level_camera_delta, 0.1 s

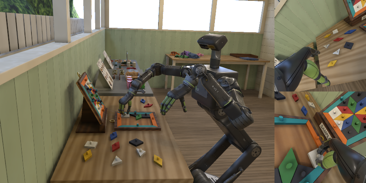R -63 629 1652, -1 100 -1, -78 -1 -62, 21, tips 15 29 124, 24 64 125, 7 64 125, -10 40 64, -21 39 59. L 191 407 1119, 0 100 0, 97 0 25, 96, tips 15 12 123, 21 -106 124, 4 -106 125, -13 -107 122, -28 -104 102. Base. Camera 666, 1 27 96, 100 -3 0

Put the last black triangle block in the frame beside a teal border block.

R500494500500500500507t500495500i500506500m500505500r500500502l500500501 L500500500500500500500 B500500500
